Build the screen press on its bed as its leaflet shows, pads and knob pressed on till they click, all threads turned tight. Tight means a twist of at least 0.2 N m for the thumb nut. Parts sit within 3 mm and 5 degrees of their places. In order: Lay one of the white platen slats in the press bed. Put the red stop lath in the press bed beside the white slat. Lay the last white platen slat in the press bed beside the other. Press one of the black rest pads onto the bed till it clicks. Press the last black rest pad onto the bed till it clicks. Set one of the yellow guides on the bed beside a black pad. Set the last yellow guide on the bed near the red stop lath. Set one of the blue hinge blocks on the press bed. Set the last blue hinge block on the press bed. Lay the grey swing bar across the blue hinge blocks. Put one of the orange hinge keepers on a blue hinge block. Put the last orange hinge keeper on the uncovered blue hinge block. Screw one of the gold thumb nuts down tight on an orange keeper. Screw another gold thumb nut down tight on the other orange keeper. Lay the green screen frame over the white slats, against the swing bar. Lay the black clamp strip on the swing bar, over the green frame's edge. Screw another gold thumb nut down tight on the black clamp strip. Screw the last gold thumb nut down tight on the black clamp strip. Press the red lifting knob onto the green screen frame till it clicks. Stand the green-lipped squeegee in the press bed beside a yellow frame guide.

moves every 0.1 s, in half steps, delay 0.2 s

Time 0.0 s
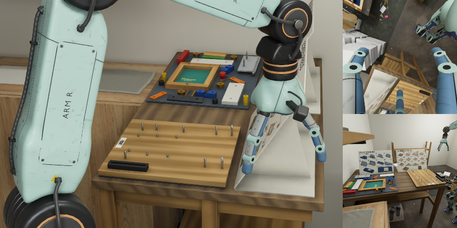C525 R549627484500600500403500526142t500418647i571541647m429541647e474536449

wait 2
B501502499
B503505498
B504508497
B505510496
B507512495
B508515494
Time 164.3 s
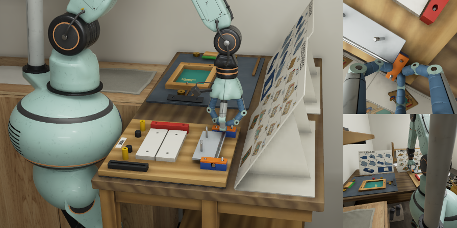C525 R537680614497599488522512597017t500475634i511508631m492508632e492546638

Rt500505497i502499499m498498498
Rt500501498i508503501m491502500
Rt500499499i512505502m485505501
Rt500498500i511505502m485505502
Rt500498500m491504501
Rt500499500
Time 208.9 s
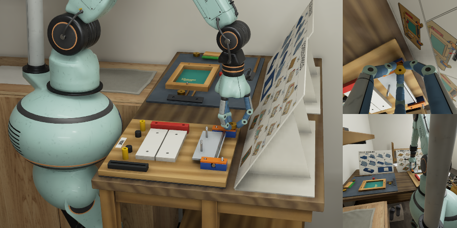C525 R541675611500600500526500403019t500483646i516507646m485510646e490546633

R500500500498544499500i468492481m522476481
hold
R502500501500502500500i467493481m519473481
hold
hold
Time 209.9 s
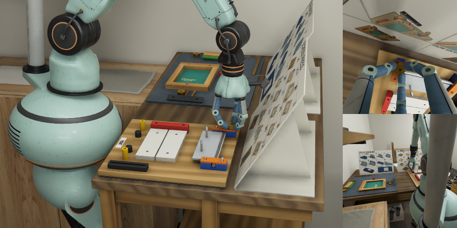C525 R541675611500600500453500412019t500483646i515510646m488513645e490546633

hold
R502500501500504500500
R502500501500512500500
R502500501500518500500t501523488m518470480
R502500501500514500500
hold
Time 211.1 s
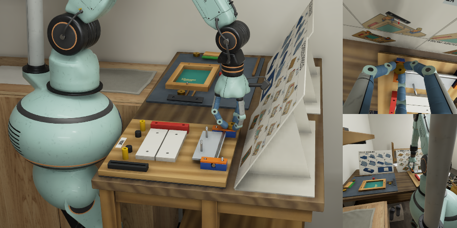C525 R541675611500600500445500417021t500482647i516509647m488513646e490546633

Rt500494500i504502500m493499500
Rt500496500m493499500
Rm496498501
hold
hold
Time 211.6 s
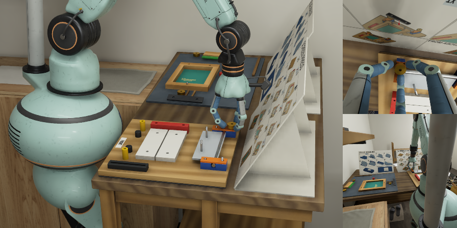C525 R541675611500600500444500417033t500475647i521512647m479513646e490546633

R500482500t500499500i501500500m499500500
R500462503
R500444517
R502440538500498500500
R507458573500494500500
R509484605500490500500
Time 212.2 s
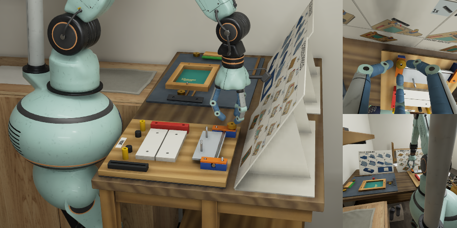C525 R541668612500600500444500417035t500475647i522512647m478513647e486542636

R510498617502490501500
R512500621502490501500
R511500619503490500500
R510500620501490498500
R510500620501490498500
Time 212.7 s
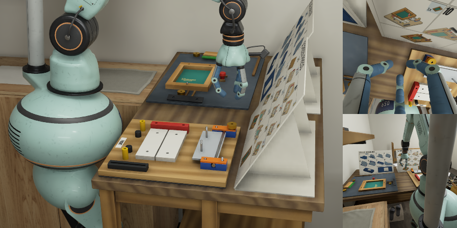C525 R544662642500600500452500412035t500474647i522512647m478513647e482538651

R512500621503490500500
R511502619503490500500
R511500619503490500500
R510500617503490500500
R510500620503490500500
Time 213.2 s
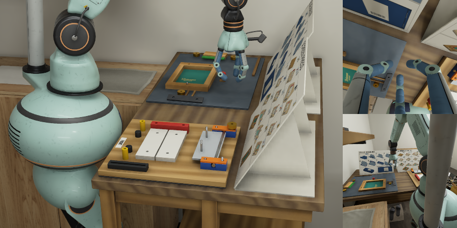C525 R547662672501600500460501408035t500474647i522512647m478513647e483540661

R511500619503492500500
R511500619501492498500
R510502620501490498500
R511500619503490500500
R510500617503490500500
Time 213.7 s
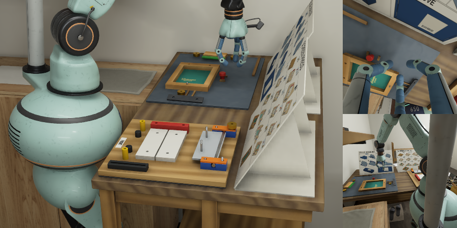C525 R550662709502600501469501405035t500474647i522512647m478513647e487548678

R510500617501490498500
R510500620501490498500
R511500619503490500500
R511502619503490500500
R510502617501490498500
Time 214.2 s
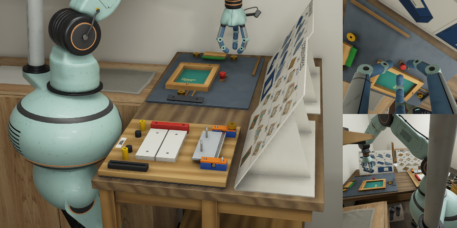C525 R553662742502600501478502402035t500474647i522512647m478513647e491562694

R510502617501490498500
R512504611501490498500
R509524585
R506546553504496498500
R505554528
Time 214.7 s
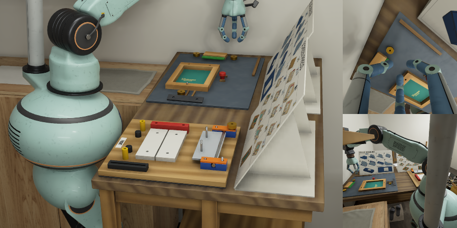C525 R556663773502600501488502401035t500474647i522512647m478513647e495590711

R504550508
R502544501
R501538498500500500500
R500520500
R502506501
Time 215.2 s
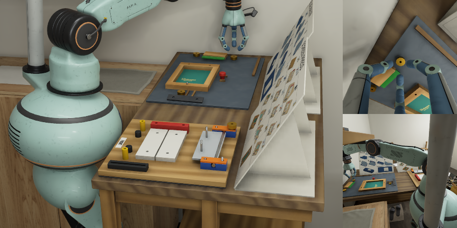C525 R556677778502600503489503401035t500474647i522512647m478513647e496601714

hold
hold
R500508497
R501518496
R501524498
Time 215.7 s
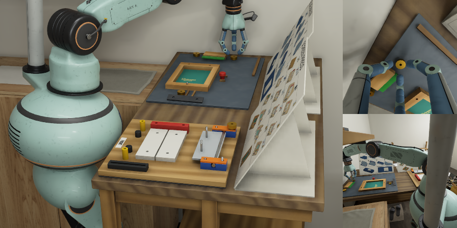C525 R557679778503600503489503401035t500474647i522512647m478513647e496601714

R500526500
R500516500
hold
hold
Rt500505500i495498500m505497500
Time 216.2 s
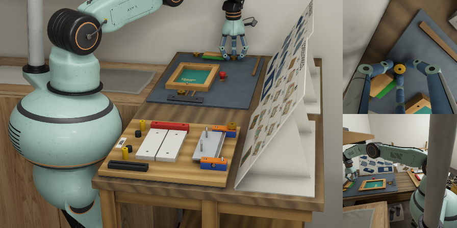C525 R557684777502600503489503401035t500474647i522512647m478513647e496603714

hold
Rt500505500i495497500
Rt500505500i495497500m505497500
Rt500505500i495497500m505497500
Rt500501499i498499499m502499499
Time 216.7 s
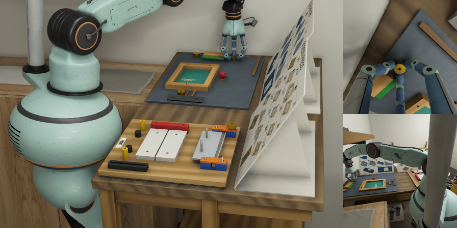C525 R557684777502600503489503401024t500480647i517510647m483510647e496603714

Rt500506497i493495496m507496496
Rt500511494i487492492m513492492
Rt500514493i483490490m517490490
Rt500513494m516491491
Ri485490491
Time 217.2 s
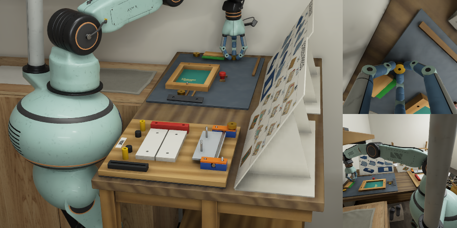C525 R557684777502600503489503401020t500482646i515509646m484509646e496603714

hold
hold
R500488500
R500476500
R500462500
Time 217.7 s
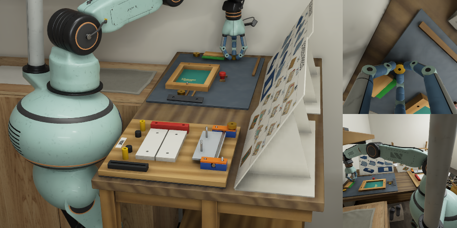C525 R557683777502600503489503401020t500482646i515509646m485510646e496603714

R500450500
R498428499m514490491
R499416492500496500500
R495430462500484500500
R492452428497472500500
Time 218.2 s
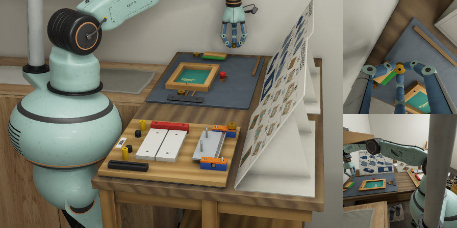C525 R557669777503600503489503401020t500482646i515509646m485509646e495597713

R487472400497462500500
R486490385497454500500
R486498375497450500500
R484500374497450500500
R484500371496448502500
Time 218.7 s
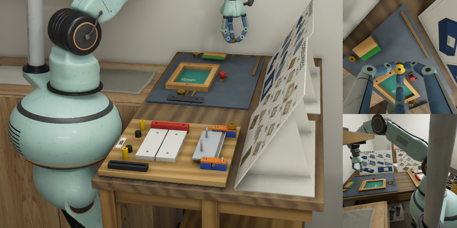C525 R554660750502600503527502404020t500481646i515509646m485509646e491563696

R484500374496448502500
R486502375497448500500
R484500374497448500500
R484500374496450502500
R486500375496450502500
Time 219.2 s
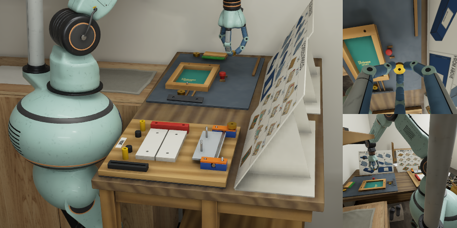C525 R549660715502600502569500428020t500481646i515509646m485509646e486547679

R486500375496448502500
R486500375497448500500t500513494m514490493
R486500375499448502500
R486500375498448503500
R488500376496450502500
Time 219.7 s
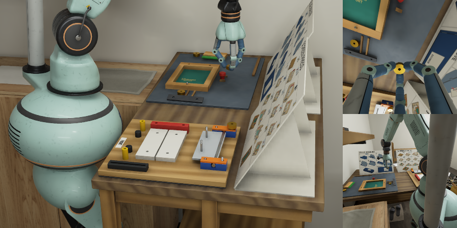C525 R545660680500600502595500469020t500481646i515509646m484509646e481539664

R487500373497448500500
R486500372497448500500
R486500372496448502500
R487500373498448503500
R489500374499448502500i486489492m514490492
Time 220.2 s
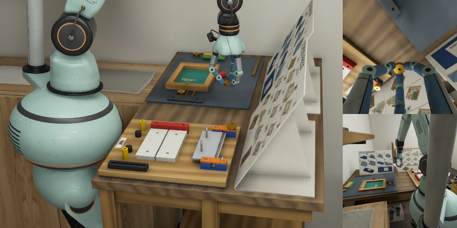C525 R541660646499600500599501516020t500481646i515509646m484509646e479536651

R488500376499450502500
R487500373498448503500
R487500373496448502500
R487500373497448500500
R489500374499450502500
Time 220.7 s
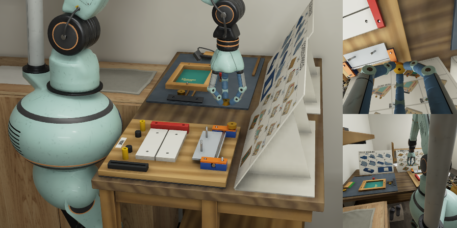C525 R537660611498600500579502561020t500481646i515509646m484509646e479538637

R488500371499448502500
R488502371498448503500
R488502376498450503500
R491516395499458502500
R494538422499468502500
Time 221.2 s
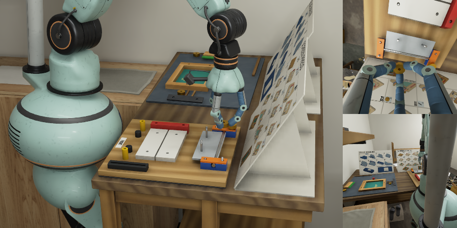C525 R533660577497600499542502591020t500481646i515509646m484509646e481543620

R496548458499482502500
R500544486
R501528498
hold
R500502500498500499500
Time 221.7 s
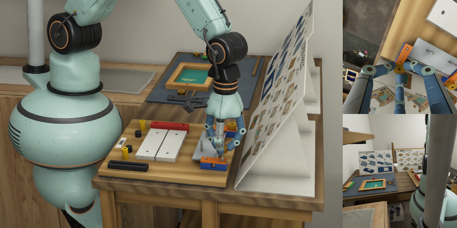C525 R532670566496600498528503596020t500481646i515509646m484509646e486550612

hold
hold
R500502500501494498500
R500506500505486493500
R497508500506478495500
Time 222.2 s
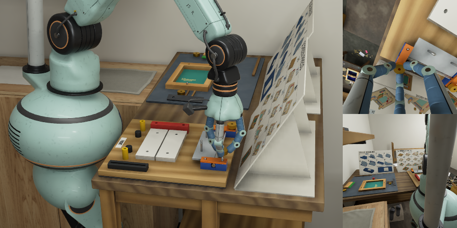C525 R532671566498600498526503597020t500481646i515509646m484509646e486550612

R497506500501468498500
R500506500500456500500
R502504501500448500500
R500504500500444500500
R500504500500444500500
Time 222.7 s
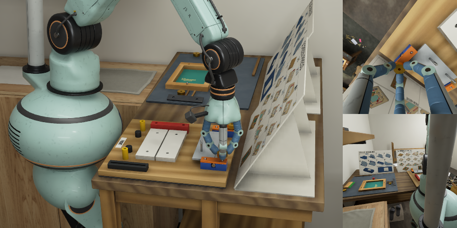C525 R532672566500600500492500600020t500481646i515509646m484509646e485551610

R500506500500448500500
R500506500500454500500
R500504500500466500500
R501502498500478500500
R501502498500488500500i487488492m515489491
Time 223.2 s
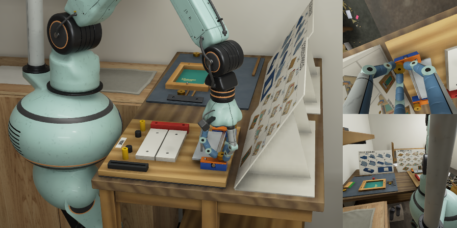C525 R531674566500600500449500586020t500482646i515509646m484509646e486551610

hold
hold
R500502500500550500500
R500502500500598500500
R501502498500616500500
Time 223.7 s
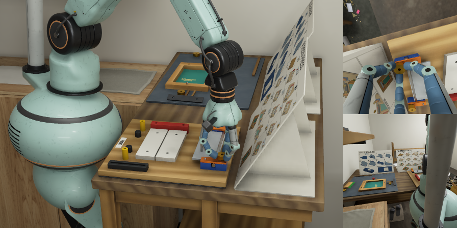C525 R531674566500600500457500590020t500481646i515509646m484509646e486551610

R501502498500618500500
R501502498500620500500
R498502499500620500500
R498502499500620500500
R498502499500620500500
